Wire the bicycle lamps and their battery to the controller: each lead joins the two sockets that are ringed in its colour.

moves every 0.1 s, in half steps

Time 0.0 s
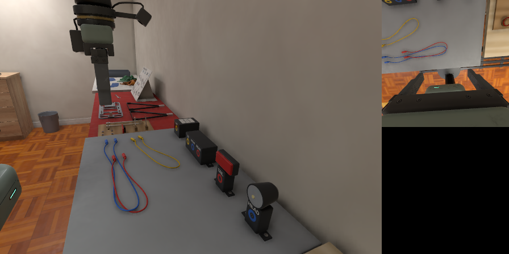C522 R454524354500600500537500407110e376441314

hold
B500505500
B500519500
B500534500
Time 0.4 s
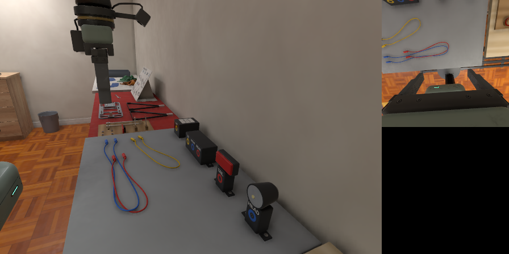C522 R452524359500600500537500407110e375441317

B500544500
B500544500
B500535500
B500519500
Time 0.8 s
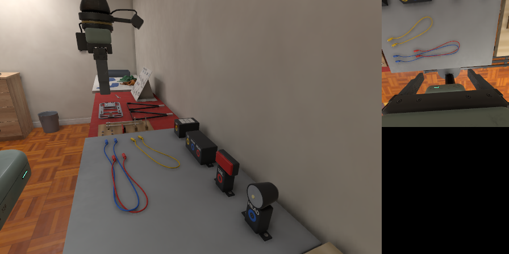C522 R445524376500600500537500407110e368441334

hold
hold
hold
hold
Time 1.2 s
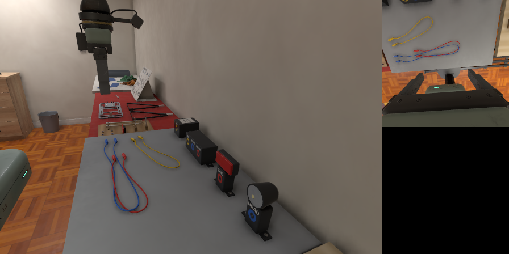C522 R445524375500600500537500407110e368441335

hold
R500502503500498500495
R498514511501488498500
R498530524501474496488
R497548537502456494500
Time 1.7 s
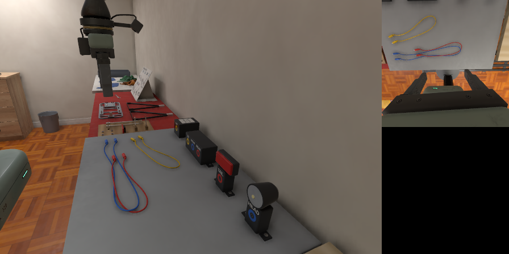C522 R445527378501600501547500412094e369441336

R497560550507444492489
R494568556507440492500
R493572557508438494488
R493574557510438495500
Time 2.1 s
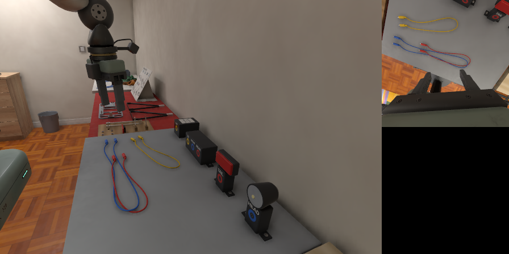C522 R444542390505600507581500441071e374442341

R493572557511438494489
R490574560511438494500
R490576560511438496489
R490578557511438499500
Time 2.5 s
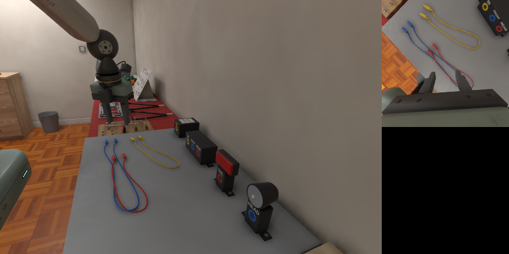C522 R442559403503599517599500485049e385444350

R488580556510440501490
R488580556510442501500
R488580553510446501493
R488580548509454502500
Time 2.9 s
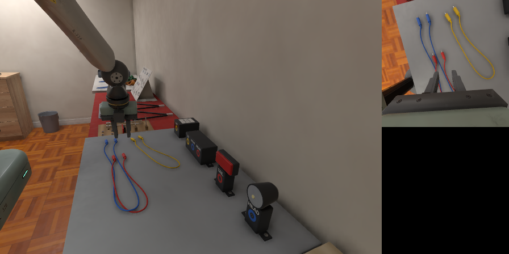C522 R439577415493597523596500529032e401451361

R486576544506460502500
R490566533504472501500
R492550522504486501500
R495526509
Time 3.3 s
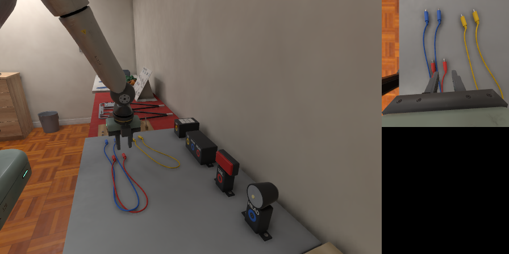C522 R437591423486596524587500549032e415460368

R499508502
hold
hold
R497516503500498500495
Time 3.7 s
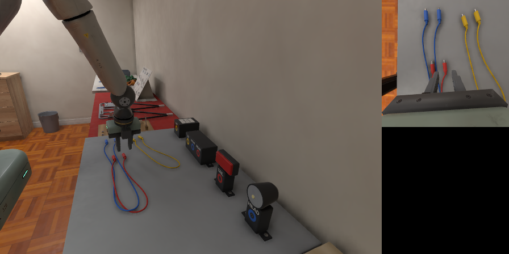C522 R437592423486596524587500549032e416460368

R495532509500496500494
R496536510
R493532508
R495528506
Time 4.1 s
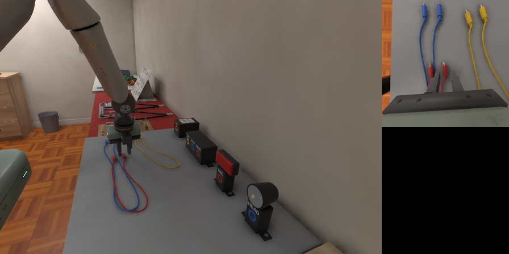C522 R436600424486596524586500551026e420465371

R496524507
R499512504
hold
R500500500498500499475
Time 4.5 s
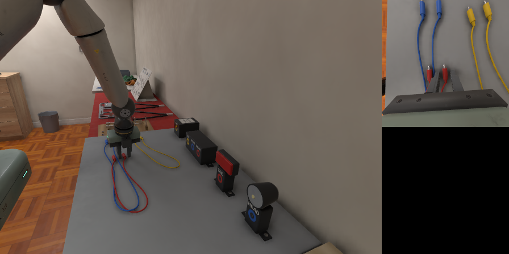C522 R435603425486596524586500551026e422467373

hold
R500500500
hold
hold
hold
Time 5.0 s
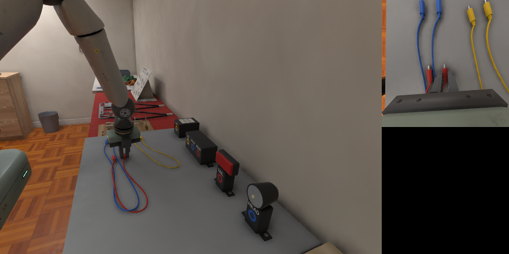C522 R435603425486596523586500551011e422467373

R501474498
R506450500500504500500
R522438496500522500500
R543440493502540501500
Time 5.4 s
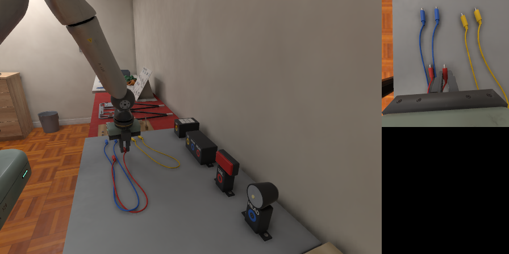C522 R437594425488596524590500544011e416461370

R556452490502552501500
R564470487500560500500
R567482487500562500500e481494510
R568488485500562500500
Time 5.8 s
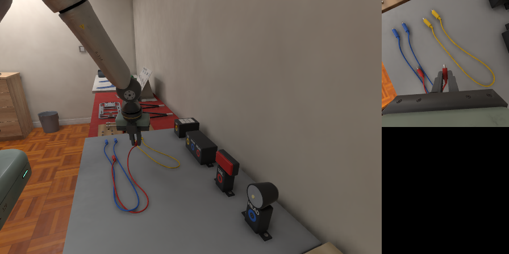C522 R451586422499596528600501502011e411458368

R567494487498562499500
R567498484498562499500
R568500485500562500500
R570504484500562500500
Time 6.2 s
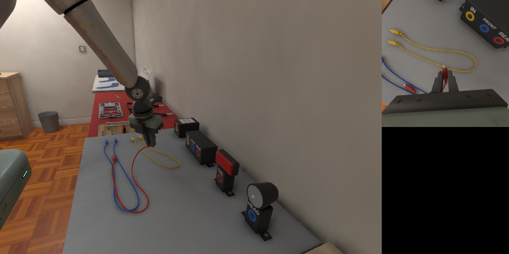C522 R466585419512596525589501455011e410459373

R573506486498562499500
R574508488500562497500
R577514490501560498500
R580518493500554500500
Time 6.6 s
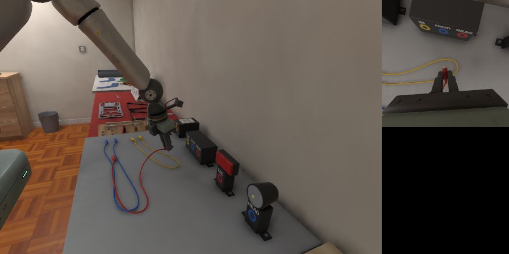C522 R483587416522596517559500419011e411466383

R574524500500542500500
R564528505500530500500
R549528508501516498500
R536524510500506497500
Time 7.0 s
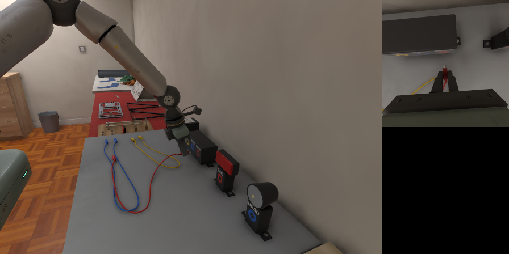C522 R497593417525596511538500408011e417477392

R519512506
R506504502500500500500
hold
hold
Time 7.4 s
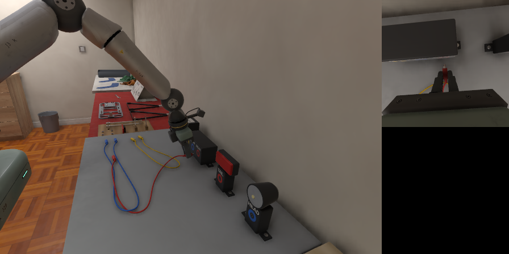C522 R500595418526596510537500407011e419479393

R509500505e501510508
R519498509
R521500510499500502500
R519498506
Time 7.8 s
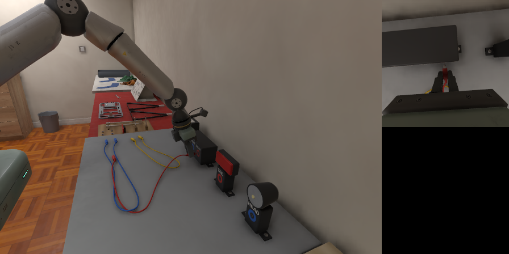C522 R503594419525596510537500407011e419482395

R517500504
R518498507
R523498510
R525498511
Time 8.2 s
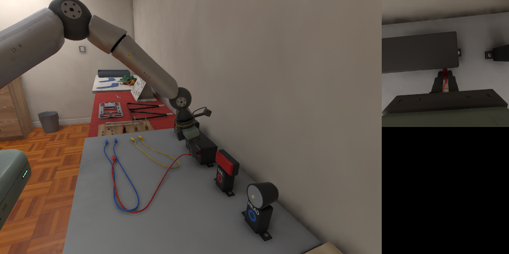C522 R505594420524597509537500407011e421484395

hold
R518500507
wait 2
R520498507
R522498508
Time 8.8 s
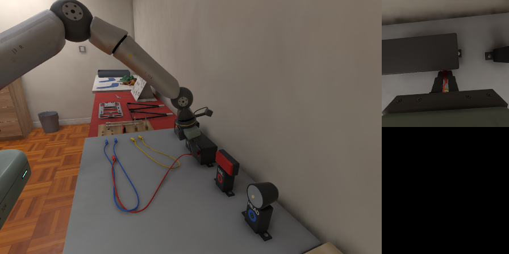C522 R506594420523597509537500407011e422485396

hold
hold
R513500506
R507500504
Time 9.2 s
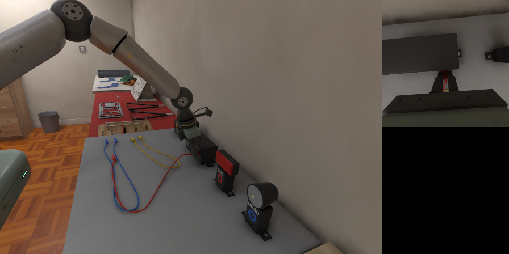C522 R506594420523597509537500407011e422485395

R502500501
R500498500
R498498499
hold
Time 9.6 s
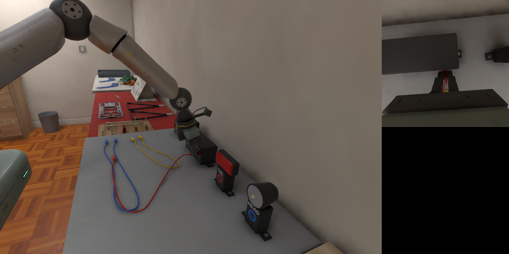C522 R506594420525596510537500407011e421484395

hold
R504498501
R510498504
R516498506
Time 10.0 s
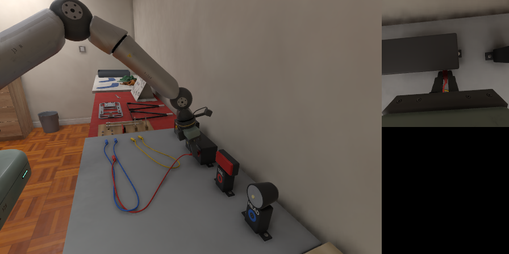C522 R506594420524597509537500407011e421484395

R522498508
hold
hold
R513498506
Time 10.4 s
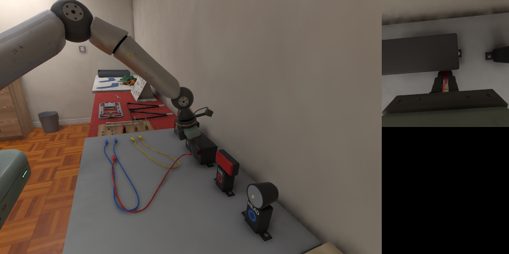C522 R506594420523597509537500407011e422485395

R507500504
R502500501
R500498500
hold
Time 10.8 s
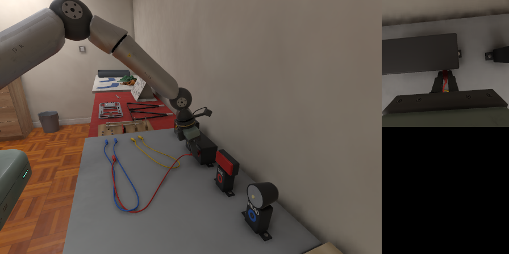C522 R506594420525596510537500407011e421484395

R498498499
hold
hold
R498498499501500498519
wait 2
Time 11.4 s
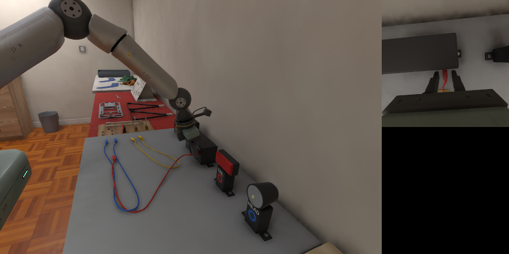C522 R506594420526596510537500407030e421483395

hold
R493488499
R480468496500498500500
R460456494500486500500
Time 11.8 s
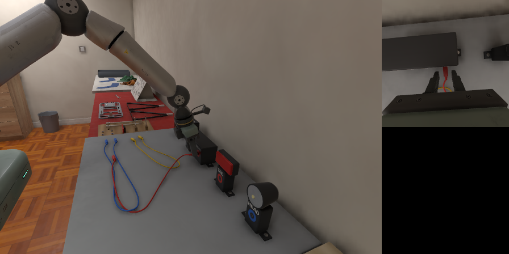C522 R503591420526596511538500408030e419480394

R439460495499468502500
R422470496499454502500
R409480498500444500500
R403488498500438500500e478448446
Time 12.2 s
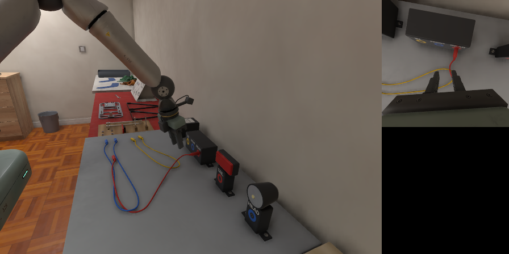C522 R487584419521596518566500425030e413467383

R405494500500436500500
R404498501499436502500
R405500500499436502500
R405502500502436501500
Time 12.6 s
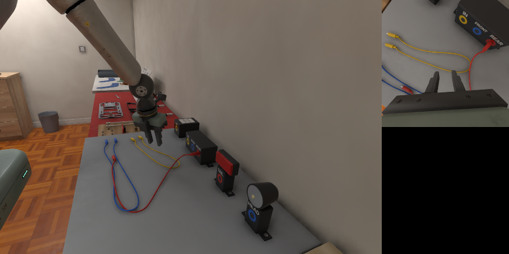C522 R465583419510596525594499465030e409458372

R406504501502436501500
R408506500499436502500
R405510500499436502500
R409514498500438500500
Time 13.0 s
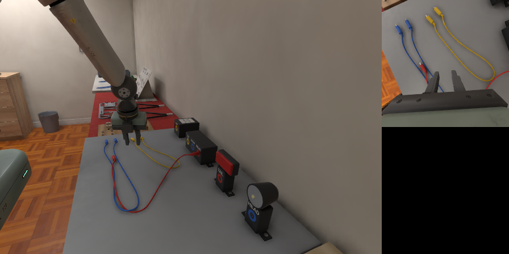C522 R444585419496596527599500514030e408455366

R415522498500442500500
R430528498502452501500e508506507
R456532499500468503500e515512513
R477526499499484502500e518512510
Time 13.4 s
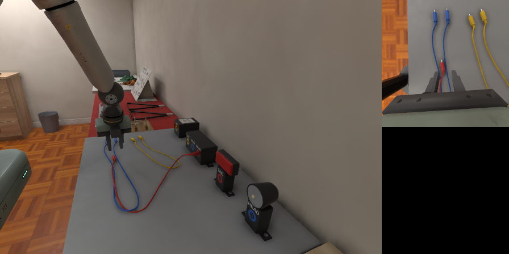C522 R429590418487596524588500548030e410456366

R493512499
R497502500
hold
hold
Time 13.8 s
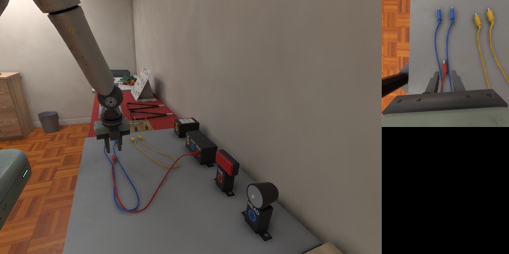C522 R428592418486596524587500550030e411457367

R497516503500498500500
R495530506
R496534507
R495532506
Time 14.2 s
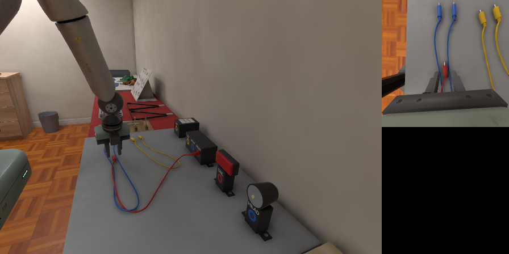C522 R427598419486596524586500550030e415460369

R496528507
R498522506
hold
R500502500
